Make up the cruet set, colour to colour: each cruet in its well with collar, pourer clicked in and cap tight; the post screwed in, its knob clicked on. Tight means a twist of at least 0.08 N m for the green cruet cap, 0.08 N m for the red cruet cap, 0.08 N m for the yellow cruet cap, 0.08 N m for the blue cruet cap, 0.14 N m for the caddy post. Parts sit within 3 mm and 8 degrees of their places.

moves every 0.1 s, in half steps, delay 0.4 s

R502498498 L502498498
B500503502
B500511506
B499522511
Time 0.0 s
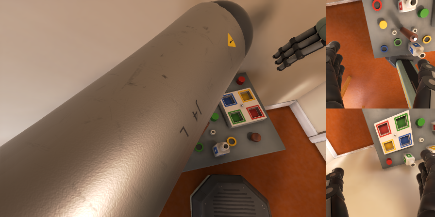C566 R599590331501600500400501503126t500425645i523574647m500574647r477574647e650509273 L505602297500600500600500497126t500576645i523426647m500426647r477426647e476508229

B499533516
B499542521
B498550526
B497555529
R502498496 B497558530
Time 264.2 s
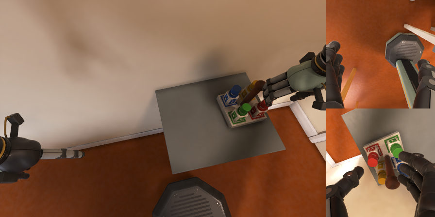C566 R586607306500600501400500509062t500461644i523538646m500541647r477538647e643525263 L416602264500600500598499521126t500576645i523426647m500426647r477426647e403508192

hold
hold
R502500498
hold
hold
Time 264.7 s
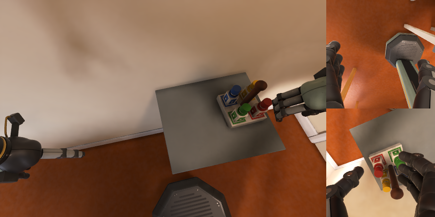C566 R588606296500600501400500509060t500461644i523538646m500539647r477538647e650527256 L416602264500600500598499521126t500576645i523426647m500426647r477426647e403508192

hold
hold
hold
hold
hold
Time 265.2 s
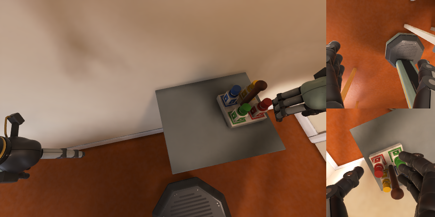C566 R588606296500600500400500509059t500461644i523538646m500538647r477538647e650527256 L416602264500600500598500521126t500576645i523426647m500426647r477426647e403508192

hold
hold
hold
hold
hold
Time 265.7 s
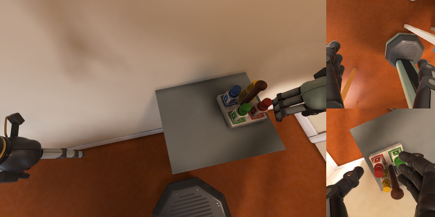C566 R588606296500600500400500509059t500461644i523538646m500538647r477538647e650527256 L416602264500600500598500521126t500576645i523426647m500426647r477426647e403508192

done
